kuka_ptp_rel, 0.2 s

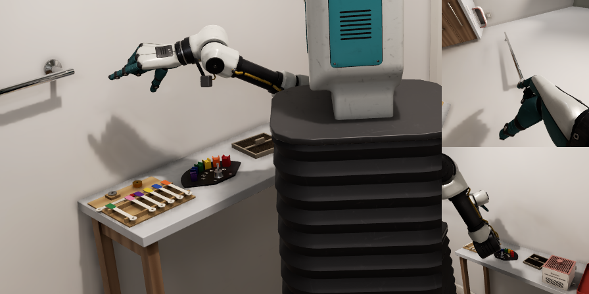R joints -5 24 128 8 -45 -20, 494 -311 317, 69 -34 -64, 71 52 48, 72, tips 15 -12 123, 15 106 124, 6 43 74, -10 40 66, -21 39 60. Torso joints 445. Base. Camera 81 1389 840, 12 -92 -38, -99 -9 -9

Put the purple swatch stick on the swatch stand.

PTP_REL {A1 -1.26, A2 0.61, A3 -2.78, A4 3.83, A5 -4.17, A6 9.18}
GRIP(71.4)
